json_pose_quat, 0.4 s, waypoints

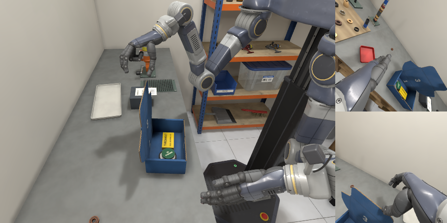R 573 -29 340, 24 34 -91, 97 0 26, 60, tips 15 9 124, 24 84 125, 7 85 125, -10 40 66, -21 39 59. L 383 287 216, 32 -91 -25, -78 -40 48, 29, tips 55 -104 74, 27 -143 97, 4 -153 102, -18 -144 97, -40 -123 85. Base. Camera 588 554 616, -16 -77 -61, -98 19 1
{"right": {"position": [0.573, -0.029, 0.340], "rotation": [0.031, -0.674, -0.707, -0.213], "gripper": 0.060, "thumb": [0.015, 0.009, 0.124], "index": [0.024, 0.084, 0.125], "middle": [0.007, 0.085, 0.125], "ring": [-0.010, 0.040, 0.066], "little": [-0.021, 0.039, 0.059]}, "left": {"position": [0.383, 0.287, 0.216], "rotation": [0.471, 0.742, -0.276, 0.390], "gripper": 0.029, "thumb": [0.055, -0.104, 0.074], "index": [0.027, -0.143, 0.097], "middle": [0.004, -0.153, 0.102], "ring": [-0.018, -0.144, 0.097], "little": [-0.040, -0.123, 0.085]}, "base": [0.000, 0.000, 0.000]}

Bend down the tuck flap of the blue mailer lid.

{"right": {"position": [0.575, -0.029, 0.340], "rotation": [0.031, -0.674, -0.706, -0.213], "gripper": 0.061}, "left": {"position": [0.384, 0.288, 0.215]}, "base": [-0.010, 0.100, -0.148]}
